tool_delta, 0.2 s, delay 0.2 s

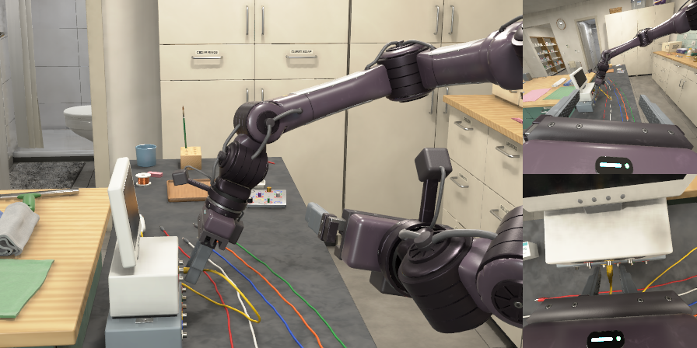R -116 522 1253, -42 90 -5, -10 1 100, 32. L 114 274 793, -19 10 98, 96 21 17, 110. Camera 641, 0 27 96, 100 0 0

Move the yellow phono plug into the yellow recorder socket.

R501500501500500500468 L499499500
